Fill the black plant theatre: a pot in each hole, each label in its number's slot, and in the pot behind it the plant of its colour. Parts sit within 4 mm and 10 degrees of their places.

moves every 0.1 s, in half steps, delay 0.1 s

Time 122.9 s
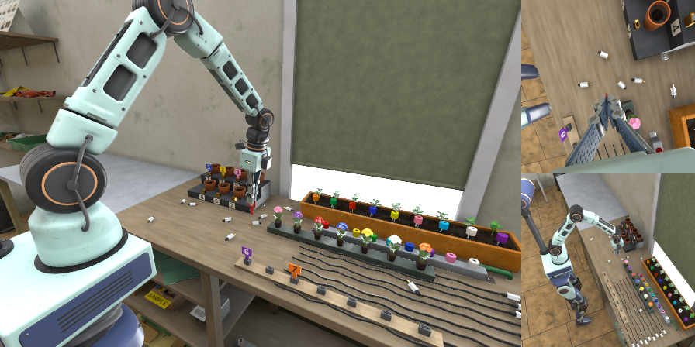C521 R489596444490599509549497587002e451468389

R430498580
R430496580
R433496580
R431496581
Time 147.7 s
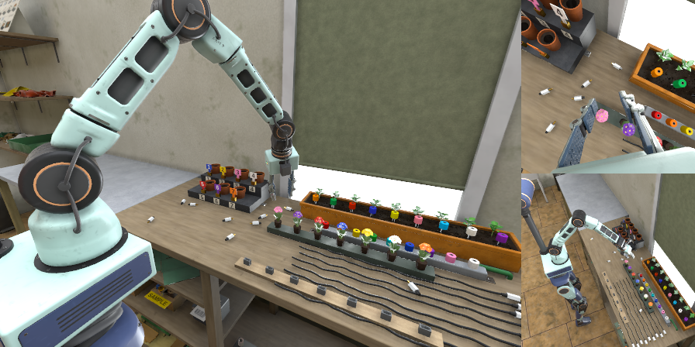C521 R520595448507592538598486516051e460471385

R565494449511532503500
R565496449513532501500
R562496449514534503500
R563496447516534504500
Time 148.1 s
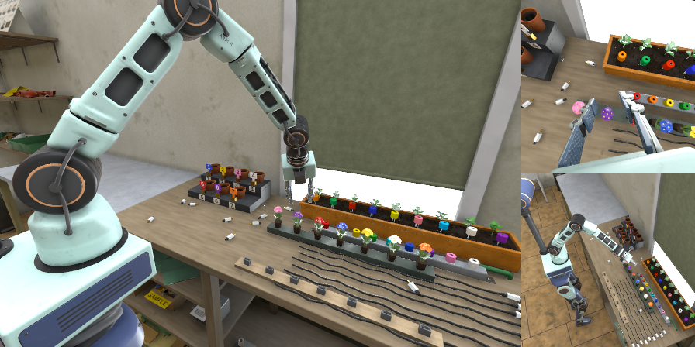C521 R536594435517588545598488485051e467472374

R565496449516532504500
R565496449516530504500e525512463
R566496447517530506500
R567500446516528504500
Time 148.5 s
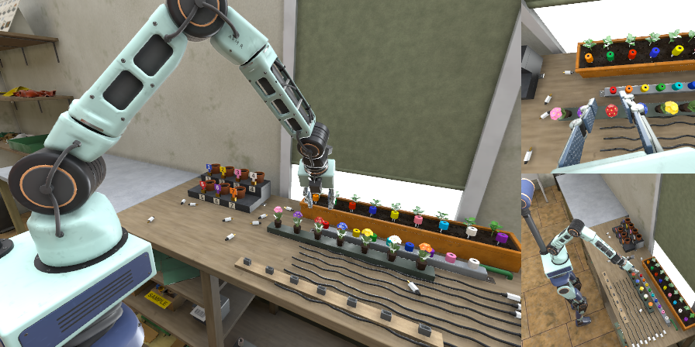C521 R550593423526583550592495461051e473474365

R569506444513522504500
R555516456509514503500
R532524473
R511524491
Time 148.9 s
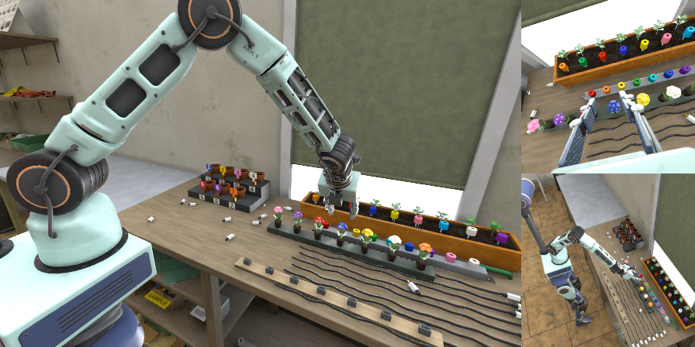C521 R562597413529580552587500451051e480480359

R504514499
R501506499
hold
hold
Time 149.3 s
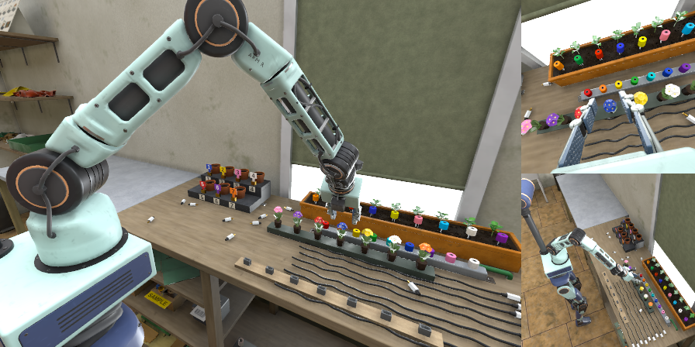C521 R562599413530580552587500451051e481481358

hold
R499512501
R499524499
R500538500
R500544500
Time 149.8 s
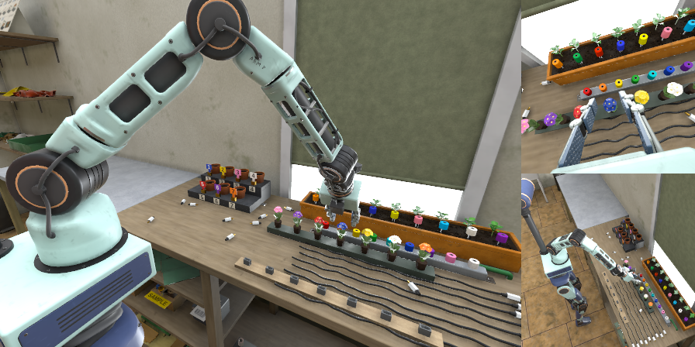C521 R562602413530580552587500451051e484484357

R500540500
R500530500
R500516500
R500508500
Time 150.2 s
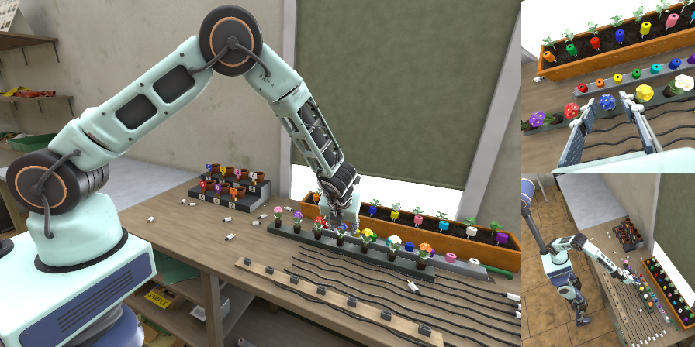C521 R562610413530580552587500451051e487487356

hold
hold
R500500500500500500479
hold
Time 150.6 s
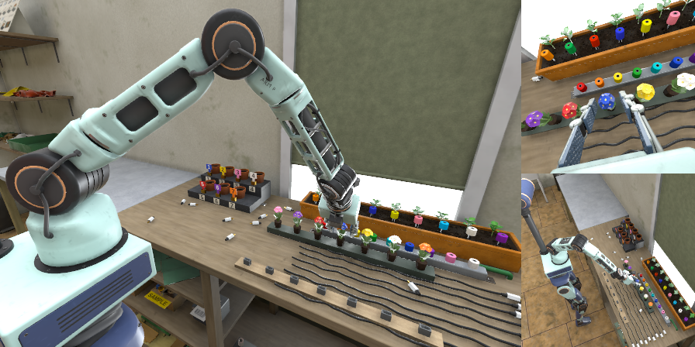C521 R562611413530580552587500451051e487488355

hold
hold
hold
hold
R499488499
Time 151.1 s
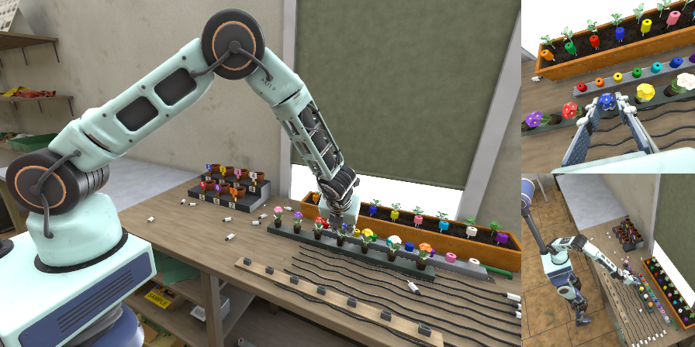C521 R562611413530580552587500451032e487488355

R499472499
R499450501
R496432504
R487416513
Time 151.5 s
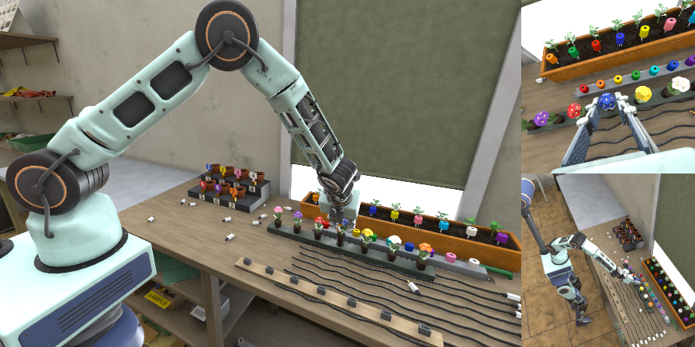C521 R562605413530580552587500451032e484484356

R479406524
R465410538e437444533
R451418553
R443434564
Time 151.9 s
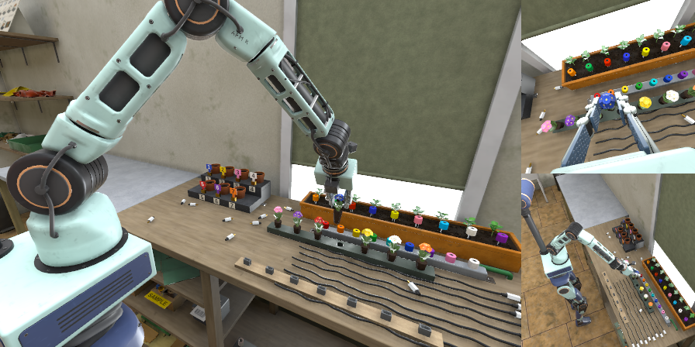C521 R556583420530580552587499451032e468469363

R437448570
R431460576
R430470577
R427480580
